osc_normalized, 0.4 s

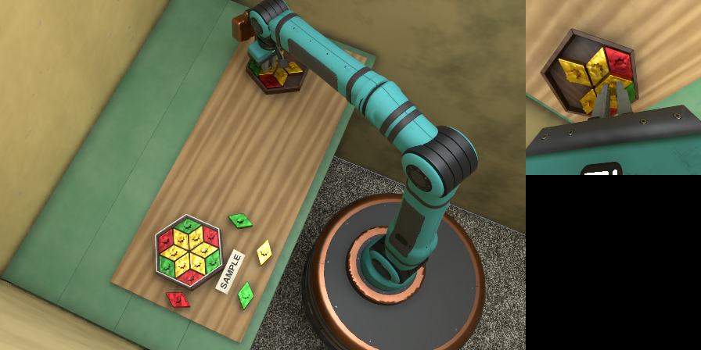R 645 -253 66, 0 0 -100, 41 91 0, 13. Camera 300 489 1403, 14 -31 -94, -89 -46 2

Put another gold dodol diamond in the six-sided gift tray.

[0.002, 0.004, -0.051, -0.006, -0.010, 0.014, 0.46]
